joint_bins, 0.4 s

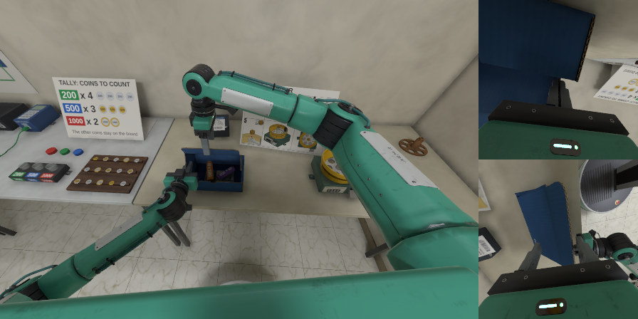R joints 83 7 -77 81 85 -102 -9, 585 69 1027, -7 1 -100, -99 13 7, 72. L joints 18 38 -50 119 -31 -54 73, 603 165 901, 97 -10 -20, 10 99 -3, 2. Torso joints 654. Base. Head -4 48. Camera 135 -4 1443, 66 -5 -75, -7 -100 0

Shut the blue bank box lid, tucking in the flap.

140 125 117 102 137 136 108 166 128 128 128 127 128 128 128 0 129 128 128 128 128 128
